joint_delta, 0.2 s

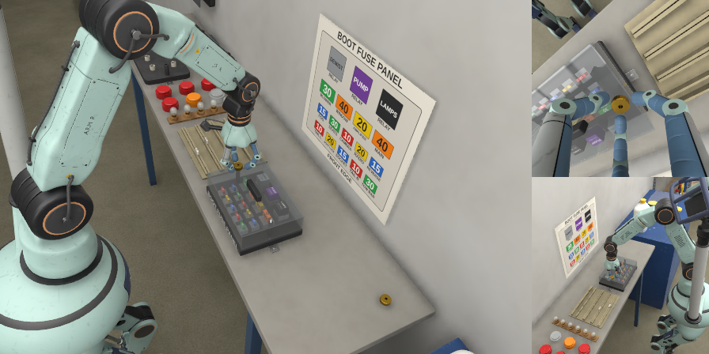R joints -15 18 110 -3 44 -8, 428 113 974, 1 0 -100, 91 42 1, 35, tips 0 -26 147, 22 13 146, -22 13 146. Torso joints 278. Base. Camera 61 -675 1753, 37 63 -69, 89 -44 7

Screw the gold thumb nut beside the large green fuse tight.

R498499502496498234501t500500499i500500500m500500499
